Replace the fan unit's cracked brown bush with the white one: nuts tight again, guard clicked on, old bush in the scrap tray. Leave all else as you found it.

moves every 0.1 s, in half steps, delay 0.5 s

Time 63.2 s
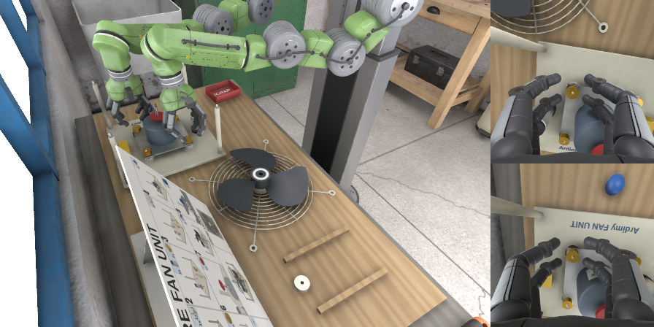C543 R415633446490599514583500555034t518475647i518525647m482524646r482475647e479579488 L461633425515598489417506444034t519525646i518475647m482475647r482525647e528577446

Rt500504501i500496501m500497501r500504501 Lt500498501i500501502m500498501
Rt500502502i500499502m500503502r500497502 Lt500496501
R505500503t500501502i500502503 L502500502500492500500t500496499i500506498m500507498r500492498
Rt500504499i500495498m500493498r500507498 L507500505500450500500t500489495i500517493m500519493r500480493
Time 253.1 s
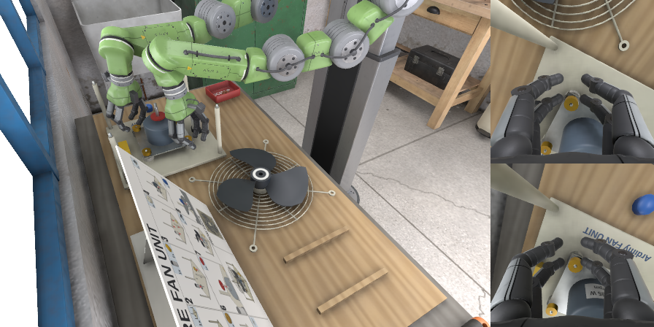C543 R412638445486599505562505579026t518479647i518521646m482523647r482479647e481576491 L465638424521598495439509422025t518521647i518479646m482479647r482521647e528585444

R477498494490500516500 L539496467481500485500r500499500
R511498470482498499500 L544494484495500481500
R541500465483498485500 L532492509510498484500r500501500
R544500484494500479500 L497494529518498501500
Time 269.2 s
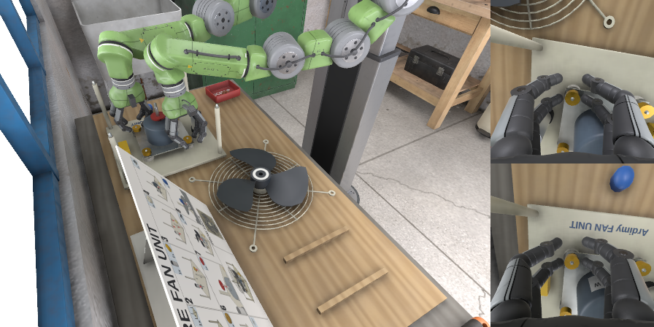C543 R415639446490599514583500556028t518478647i518522647m482522647r482477646e480573488 L461639425515598490419506442028t518522647i518478647m482478647r482523647e528584446

L504498501500498500500t500491496i500514494m500516494r500483493
L504498501500504500500t500484493i500524488m500526488r500473487
L502498500500526502500t500484492i500523488m500529486r500470485
L500498498500550502500t500490495i500514492m500527486r500471485
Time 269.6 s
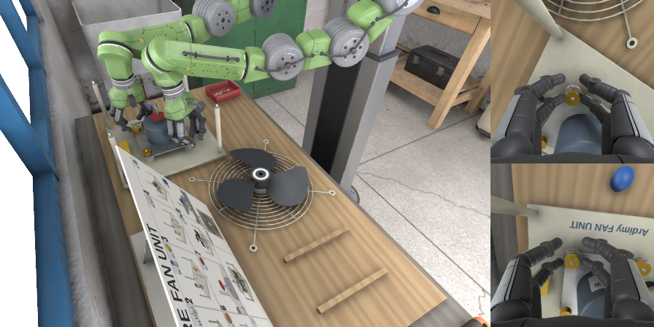C543 R415639446490599514583500556028t518478647i518522647m482522647r482477646e480573488 L462639426518598496446506416019t518518647i518482647m482481647r482519647e527584445

L497496496500562500500t500497498i500505498m500519492r500480491
L497496496500562500500t500502500i500499500m500513495r500485494
L500496498500540500500t500505501i500495502m500509497r500489496
L502498500500516500500t500510502i500487504m500501499r500497498
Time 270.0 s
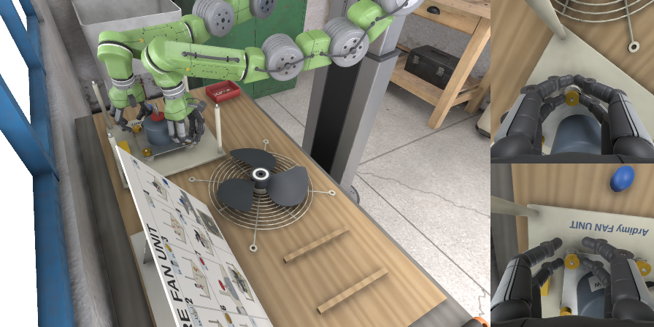C543 R415639446490599514583500556028t518478647i518522647m482522647r482477646e480573488 L462639426518598496449506414000t518507643i518496641m482483646r482517647e527584444

Lt500513504i500483505m500496501r500503500
Lt500510503i500485504m500495501r500503500
Lr500503500
hold
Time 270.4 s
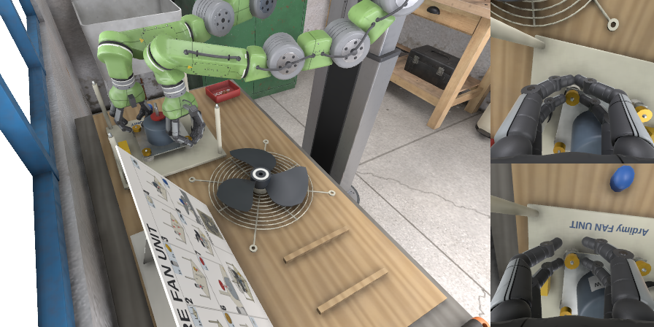C543 R415639446490599514583500556028t518478647i518522647m482522647r482477646e480573488 L461639425515598490419506442000t518509643i518496642m482483646r482519647e528584446

Li500499500m500499500r500501500
hold
Lr500499500
hold
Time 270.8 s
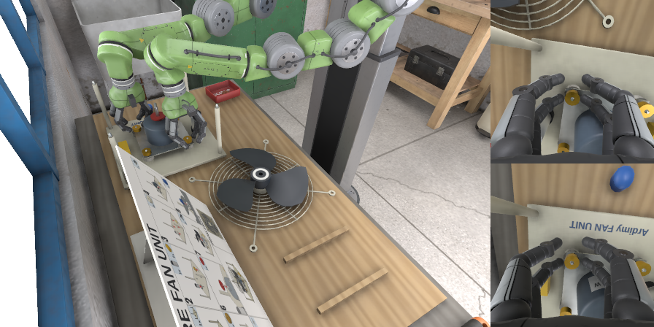C543 R415639446490599514583500556028t518478647i518522647m482522647r482477646e480573488 L461639425514598490417506444027t518522647i518479647m482479647r482522647e528584446

Rt500497500i500503500m500503500r500498500 Lt500502500i500498500m500498500r500502500
hold
R504492501r500498500 L504492499
R505474503t500496500i500504500m500504500r500496500 L504476499
R505458507500496500500 L503462495500498502500t500502500i500498500m500498500r500502500
R508462521497484496500 L507466481500492502500t500507500i500493500m500493500r500507500
R512476536497472492500 L512480462498484502500t500509500i500491500m500491500r500509500
R517484556494456489500 L516488437499476504500
